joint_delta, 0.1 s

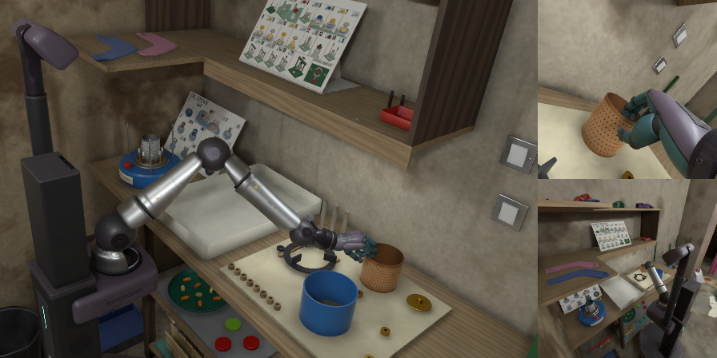R joints 14 55 -35 80 -18 -28 42, 681 -424 110, 51 -35 -79, 65 -45 61, 22, tips 15 28 124, 24 65 126, 6 66 126, -10 40 66, -21 39 60. Torso joints 565. Base. Camera -429 -1100 1008, 62 64 -46, 75 -66 9

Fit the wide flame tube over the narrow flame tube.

R500500500500500500500489t500506500i500495500m500494500r500500500l500500500
